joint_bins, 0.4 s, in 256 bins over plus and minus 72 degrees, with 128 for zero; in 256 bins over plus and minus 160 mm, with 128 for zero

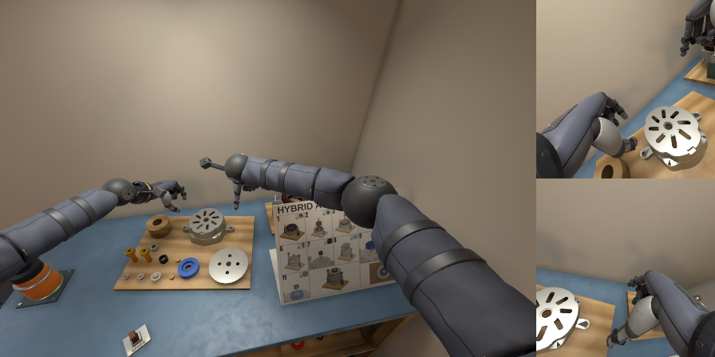R joints 83 3 -94 57 50 -68 86, 706 26 177, 5 13 -99, 95 -32 0, 69, tips 15 -11 123, 16 103 125, 6 44 76, -10 40 66, -21 39 60. L joints 71 44 -82 69 85 -30 9, 713 242 151, 13 -26 -96, -94 26 -20, 24, tips 15 -20 124, 15 -73 125, 7 -44 74, -10 -40 66, -21 -39 60. Torso joints 808. Base. Camera 137 -9 674, 79 -8 -60, -10 -99 0

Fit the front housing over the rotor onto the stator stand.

129 128 128 128 129 128 128 186 128 128 128 128 128 128 128 129 126 128 128 128 128 128 128 130 128 125 128 130 128 128 63 128 128 128 128 128 128 128 128 128 128 128 128 128 128 128 119 128 128 128
